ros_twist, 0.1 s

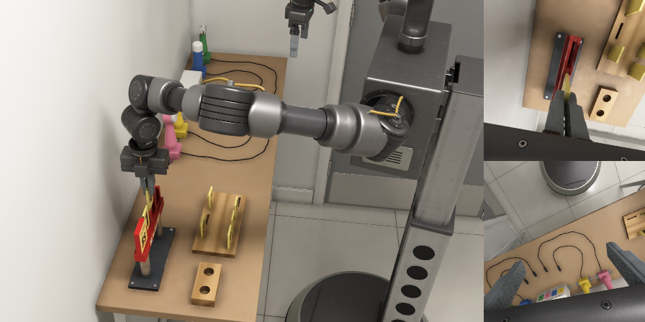R 361 -138 415, 0 0 -100, 0 100 0, 110. L 596 405 233, 0 0 -100, -97 -22 0, 4. Base. Camera 36 1358 1239, 24 -73 -64, -95 -33 2

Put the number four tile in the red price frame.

right_twist: {linear: {x: 0.000, y: 0.000, z: 0.000}, angular: {x: 0.00, y: 0.00, z: 0.00}}
right_gripper: {position: 0.110}
left_twist: {linear: {x: 0.000, y: 0.000, z: 0.000}, angular: {x: 0.00, y: 0.00, z: 0.00}}
left_gripper: {position: 0.000}
cmd_vel: {linear: {x: 0.000, y: 0.000}, angular: {z: 0.00}}
